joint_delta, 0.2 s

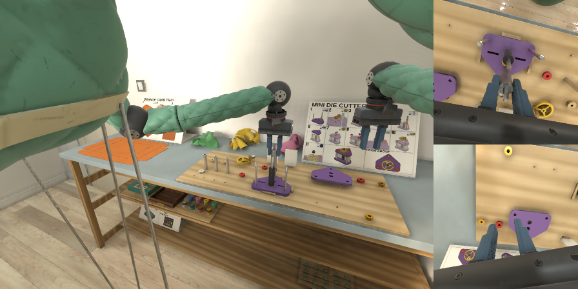R joints 15 52 -16 97 54 -96 -3, 688 -566 191, 0 0 -100, -31 95 0, 30. L joints 40 -3 -65 83 35 -102 65, 643 -274 148, -1 0 -100, 4 100 0, 21. Torso joints 945. Base. Camera -77 -389 458, 84 41 -36, 42 -91 -5

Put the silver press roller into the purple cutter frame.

R499500500500500501500500 L490500494482490523492479 B500500500
